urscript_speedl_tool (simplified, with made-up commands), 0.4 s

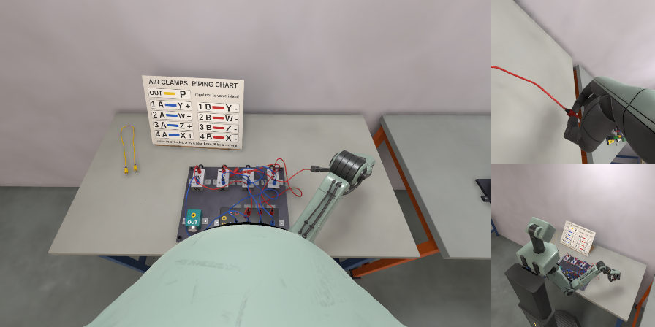R 384 681 385, 33 93 -14, 52 -6 85, 1, tips 22 41 128, 25 68 130, 8 54 76, -14 52 67. Base. Head 0 56. Camera 811, 0 83 56, 100 0 0

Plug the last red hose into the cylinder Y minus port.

speedl(in_tool([0.036, 0.020, -0.253, -0.16, -0.26, 0.04]), a=5)
rq_move(255)
set_thumb([0.001, 0.009, -0.005])
set_index([0.003, -0.008, -0.007])
set_middle([0.000, 0.000, 0.000])
set_ring([0.000, 0.000, 0.000])
set_base([0.000, 0.000, 0.000])
set_head([0.00, 0.00])
